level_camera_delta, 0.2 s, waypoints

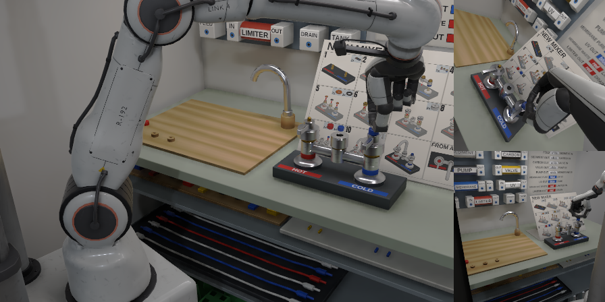R 295 436 989, 0 100 0, 15 0 99, 0, tips 24 57 154, 27 73 155, 9 62 104, -14 57 93, -30 56 84. Base. Camera 587, -2 43 90, 100 4 0

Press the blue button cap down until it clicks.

R499516499500500500500t503520490i503482489m500499495r500500496l501500496 B500500500
